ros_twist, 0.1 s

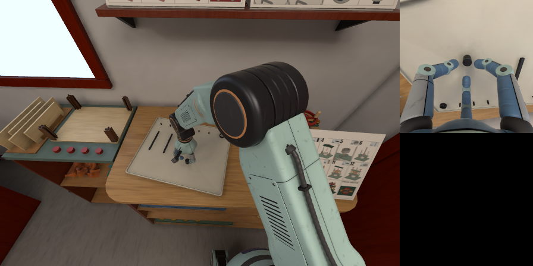R 425 294 55, 1 0 -100, 77 63 0, 35, tips 0 -26 147, 22 13 147, -22 13 146. Base. Camera 46 215 701, 63 3 -77, 5 -100 0

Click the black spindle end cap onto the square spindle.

twist: {linear: {x: -0.004, y: 0.001, z: -0.004}, angular: {x: 0.00, y: 0.00, z: 0.00}}
gripper: {position: 0.035}
thumb: {thumb_x: 0.000, thumb_y: 0.000, thumb_z: 0.000}
index: {index_x: 0.000, index_y: 0.000, index_z: 0.000}
middle: {middle_x: 0.000, middle_y: 0.000, middle_z: 0.000}
cmd_vel: {linear: {x: 0.000, y: 0.000}, angular: {z: 0.00}}
